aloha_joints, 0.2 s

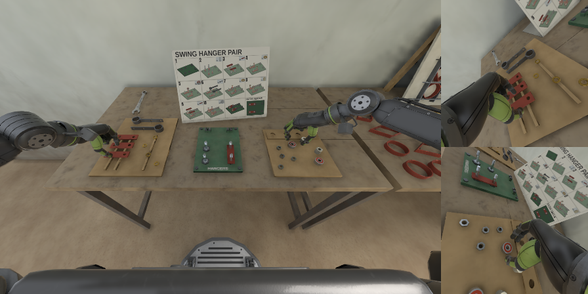R joints 96 69 -101 97 111 -52 -34, 491 -295 41, 1 -1 -100, 58 81 0, 40, tips 15 19 125, 24 74 126, 6 74 125, -10 41 66, -21 39 59. L joints 67 90 -69 120 68 -54 34, 435 387 54, 3 0 -100, -100 5 -3, 22, tips 15 -21 124, 15 -72 125, 6 -44 74, -10 -40 66, -21 -39 60. Torso joints 328. Base. Head 0 50. Camera 98 0 463, 64 0 -77, 0 -100 0
[1.177, 1.567, -1.211, 2.090, 1.191, -0.951, 0.598, 0.23, 0.015, -0.021, 0.124, 0.015, -0.072, 0.125, 0.006, -0.044, 0.074, -0.010, -0.040, 0.066, -0.021, -0.039, 0.060, 1.679, 1.197, -1.771, 1.693, 1.935, -0.901, -0.597, 0.42, 0.015, 0.019, 0.125, 0.024, 0.074, 0.126, 0.006, 0.074, 0.125, -0.010, 0.041, 0.066, -0.021, 0.039, 0.059, 0.328, 0.000, 0.000, 0.000, -0.001, 0.871]

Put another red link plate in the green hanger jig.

[1.147, 1.580, -1.230, 2.074, 1.142, -0.921, 0.643, 0.23, 0.015, -0.021, 0.124, 0.015, -0.072, 0.125, 0.006, -0.043, 0.073, -0.010, -0.040, 0.066, -0.021, -0.039, 0.059, 1.680, 1.197, -1.771, 1.693, 1.935, -0.902, -0.597, 0.42, 0.015, 0.019, 0.125, 0.024, 0.074, 0.126, 0.006, 0.075, 0.125, -0.010, 0.041, 0.065, -0.021, 0.039, 0.059, 0.328, 0.000, 0.000, 0.000, -0.001, 0.871]
